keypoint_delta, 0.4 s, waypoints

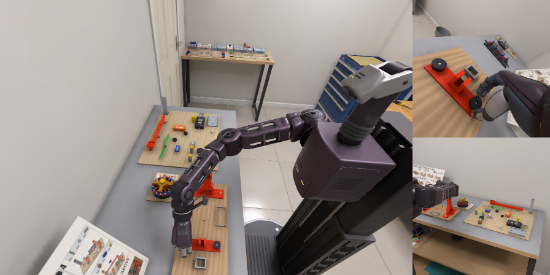R -36 720 247, 0 100 0, 7 0 -100, 31, tips 8 15 105, 19 59 106, 5 59 105, -8 34 55, -18 33 50. Base. Camera 1614, 3 66 75, 100 -4 0

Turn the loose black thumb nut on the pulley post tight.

R515500521500501495500501505t505505500i501501500m500500500r500500500l500500500 B500500500
